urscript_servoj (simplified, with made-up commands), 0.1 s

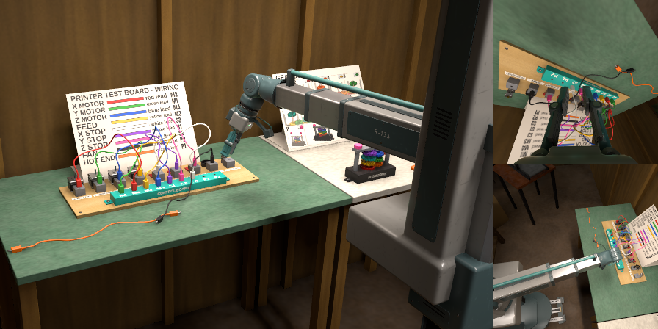R joints -11 88 105 105 14 -71 -27, 763 190 966, 24 29 -93, -59 80 10, 24. Torso joints 708. Base. Camera -798 1046 1691, 79 -47 -40, -49 -87 4
servoj([-0.1881, 1.5396, 0.105, 0.105, 0.2526, -1.2447, -0.4715])
rq_move(191)
set_torso([0.708])
set_base([0.000, 0.000, 0.0000])

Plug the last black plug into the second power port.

servoj([-0.2844, 1.5348, 0.122, 0.122, 0.1081, -1.3686, -0.0525])
